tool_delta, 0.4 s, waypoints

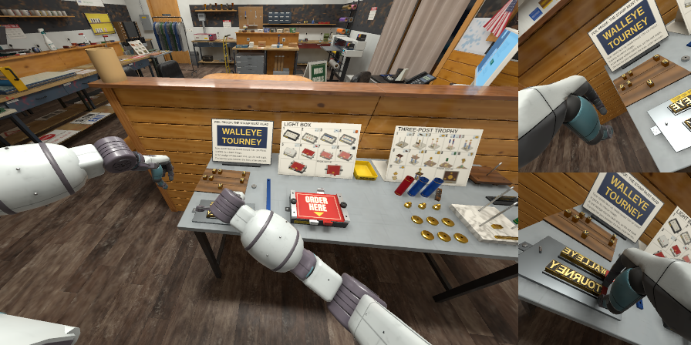R -99 650 443, 0 100 0, 15 0 99, 7, tips 21 40 153, 23 79 154, 9 56 78. L -394 526 527, 0 100 -1, -7 -1 -100, 15, tips 21 -33 153, 23 -83 155, 9 -54 93. Base. Head 7 42. Camera 688, 0 67 74, 100 0 0

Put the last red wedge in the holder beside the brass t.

R500500504500500500493t501508498i502491498m500500500 L500500500500500500501t500500500i500500500m500500499 B500500500
